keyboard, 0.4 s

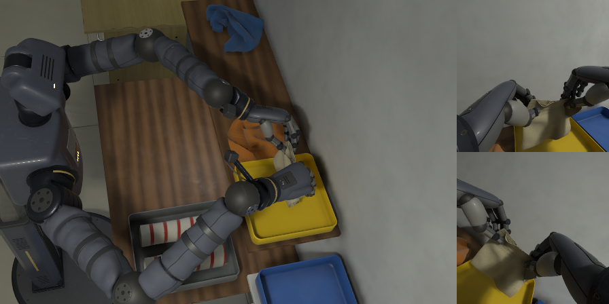R 295 1010 579, 42 85 32, 77 -52 37, 0, tips 20 40 125, 19 55 127, 3 49 125, -13 47 122, -28 49 109. L 273 1012 669, 48 68 -56, -87 42 -24, 0, tips 19 -44 122, 21 -59 126, 4 -57 125, -13 -53 122, -27 -54 109. Base. Camera 2424, 10 84 54, 99 -12 0

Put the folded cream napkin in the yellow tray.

R> d37 f13 s7 i1 l3 L> d39 f12 s7 i1 q1 l2
